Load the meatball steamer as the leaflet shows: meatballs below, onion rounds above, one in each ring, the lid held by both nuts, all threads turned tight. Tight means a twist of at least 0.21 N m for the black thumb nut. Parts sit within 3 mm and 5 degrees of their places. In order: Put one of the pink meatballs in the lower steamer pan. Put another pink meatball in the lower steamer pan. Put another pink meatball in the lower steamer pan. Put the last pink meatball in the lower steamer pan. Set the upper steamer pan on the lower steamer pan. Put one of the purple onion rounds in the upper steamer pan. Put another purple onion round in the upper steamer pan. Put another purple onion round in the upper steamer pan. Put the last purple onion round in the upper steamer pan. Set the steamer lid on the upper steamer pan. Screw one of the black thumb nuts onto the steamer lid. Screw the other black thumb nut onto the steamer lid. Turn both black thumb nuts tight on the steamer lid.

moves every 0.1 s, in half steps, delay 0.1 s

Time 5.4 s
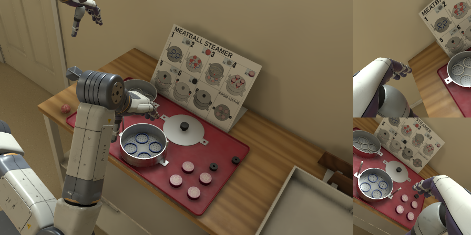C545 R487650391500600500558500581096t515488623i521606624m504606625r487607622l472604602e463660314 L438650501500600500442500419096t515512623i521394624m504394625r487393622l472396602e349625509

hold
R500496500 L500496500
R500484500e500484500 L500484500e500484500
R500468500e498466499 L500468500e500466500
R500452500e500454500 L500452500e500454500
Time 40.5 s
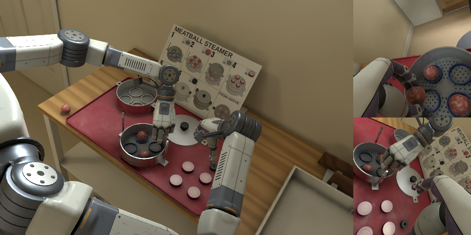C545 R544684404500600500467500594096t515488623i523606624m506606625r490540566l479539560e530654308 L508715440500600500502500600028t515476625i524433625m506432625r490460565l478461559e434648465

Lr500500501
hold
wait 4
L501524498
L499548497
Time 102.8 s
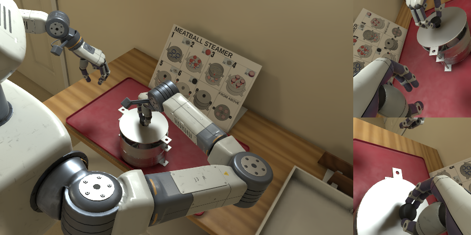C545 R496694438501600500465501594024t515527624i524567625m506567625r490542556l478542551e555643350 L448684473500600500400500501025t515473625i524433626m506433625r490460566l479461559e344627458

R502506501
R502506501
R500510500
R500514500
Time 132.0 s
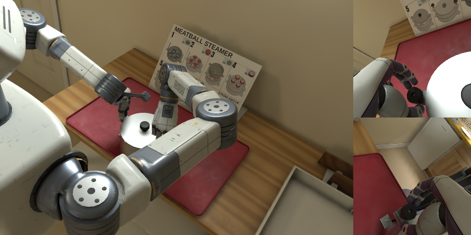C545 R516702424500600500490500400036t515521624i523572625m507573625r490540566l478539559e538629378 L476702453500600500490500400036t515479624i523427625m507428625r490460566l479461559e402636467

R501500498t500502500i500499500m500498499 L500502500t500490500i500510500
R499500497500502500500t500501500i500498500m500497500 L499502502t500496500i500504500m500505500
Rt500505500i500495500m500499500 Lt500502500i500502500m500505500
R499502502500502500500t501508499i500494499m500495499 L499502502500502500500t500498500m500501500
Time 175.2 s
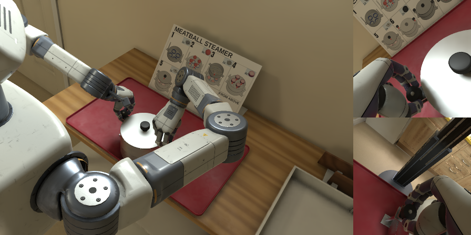C545 R516704424501600500434500425020t514528624i524564626m506563625r490540561l479539556e545633370 L476704453500600500435500424020t516471624i524436624m507435624r490460562l479460556e385637468

R501500498502606501500t503519494i498488496m500492496r500500497l500500498e549504426 L500500500500600500500t501477492i498512497m499511496l500500498e438458502
R501500498502604501500t503521493i498487496m500491496l500500498 L501502498498600499500t502473490i498514496m499513495r500499497l500500498e462442500
R501500498501590503500t504525491i498486495m500490496r500501497l500501498 L501502498498588499500t503470488i497516495m499515494r500499497l500499498
R500500500501574503500t505527490i498485495m500489495l500501498 L500500500498572499500t503468487i497516494l500499498
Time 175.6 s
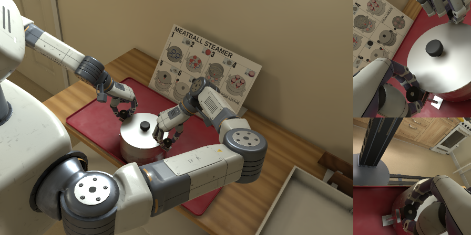C545 R516704424501600500401501485021t514528624i524563626m506563625r491540558l479539553e554633356 L476704453499600500402499482020t515471624i524436625m506435624r490459558l479460553e376627468

R498500499501562503500e525492443 L500500500500560500500t504468487r500499498
R499498497502560501500r499501499l500501499 L500500500500556500500l500499499
R499498497500560500500t504524492i497487496m499490496 L502500501500558500500r499499499l500499499e509512500
R498500499500564500500t505526491i497486495m499489496r499502499l500501499 L500500500500560500500e496554500
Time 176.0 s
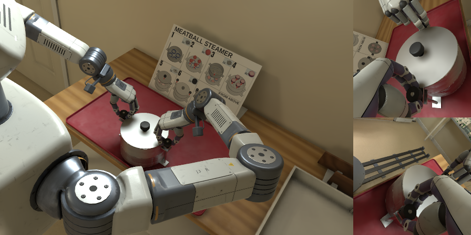C545 R516704424500600500404500528020t514528624i525563626m506563625r490541557l478541551e558632345 L476704453499600500402499522020t516471624i523436625m506436624r490458556l478458551e378622469

R498500499500564500500 L501500498498564499500e496576498
R498500499502564501500t505522493i497488496m500491497l500501499e510460467 L501500498498564499500e511576497
R500500500500560500500t505518495i498490497m500493497 L501500498498560499500t501471489i499514495m500512495r500499499
R497500501500554500500t505521494i498489497m500492497 L499500497500552500500t501468487i498516495m500513495
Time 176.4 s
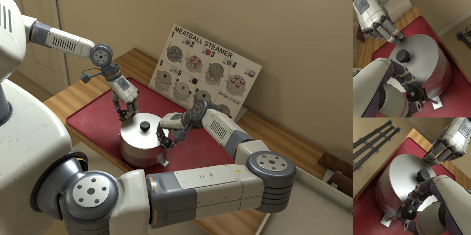C545 R516704424500600499425500567021t514527624i524563626m506564625r490543556l478542550e561625338 L476704453500600500420500561020t517471624i523436625m506436624r490458556l478458551e380636468

R499500502500550500500t505519494i498490497m499493497 L500500496500548500500
R500500500500550500500t506522493m499492497 L500500496500548500500i498515495
R500500500500542500500t507525492i497489496m499490496 L499500497500542500500t500469488
R499500502502526501500t507528490i497487495m500489495 L499500497500528500500
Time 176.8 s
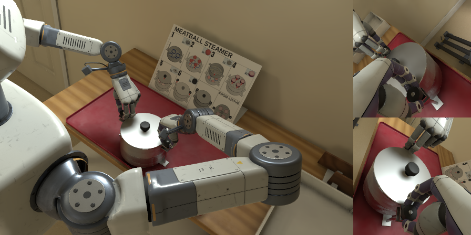C545 R516704423500600499451501587021t513527624i524562625m506564625r490543556l478542550e560616338 L476704453500600500443500582020t517472624i524436625m506436625r490457556l478458551e386639468

Rm500488495 Lt499471489i498514495m499512495
Rt508529490
Rt509529489 Lt499471489i498513495m500510495
Lt499472489
R500500500498516499500t509528490i498488496e502508496 L499500497499516502500
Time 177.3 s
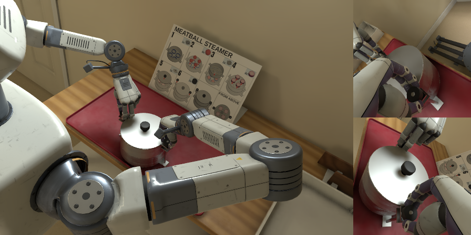C545 R516704423500600500455500589020t512527624i524562625m507564625r490543556l478542550e560615338 L476704453501600500447501585021t516472624i524436625m506437624r490457556l478458551e387639468

R500500500498536499500e507530486 L499500497499536502500t499471489
R499500502500548500500e510556476 L499500497502548501500t499470488i497515495m499511495
R499500502502554501500 L497500496502552501500t499469487
R502500501501546498500t511526491i498490497e504564484 L497500496500544500500i498516494e529506497
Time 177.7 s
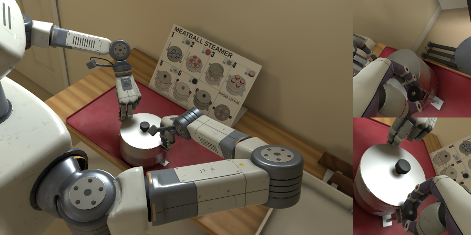C545 R516704423500600500477500597020t512527624i524561625m507564625r490543556l478542550e561624335 L476704453500600500468500595020t517472624i523435625m506438624r490457556l478458551e394640467

R501500503501528498500 L497500496500526500500t498469487i499517494m500510496
L498500499
L498500499501504503500
Rt512525492m498488495
